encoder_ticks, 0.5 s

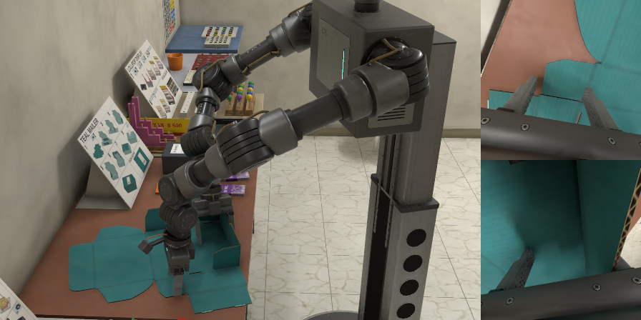R joints 60 16 -102 82 -47 -15 56, 444 -35 17, -1 34 -94, -100 -3 0, 86. L joints 75 8 -127 60 -44 1 -28, 587 148 28, 10 -5 -99, 4 -100 5, 70. Torso joints 869. Camera 680 1389 1006, -19 -87 -45, -98 22 -1
2727,2233,884,2986,1517,1875,2680,86,2905,2140,603,2734,1553,2064,1725,70,869

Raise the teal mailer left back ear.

2721,2218,881,2941,1510,1913,2667,86,2887,2134,616,2704,1549,2062,1699,70,869
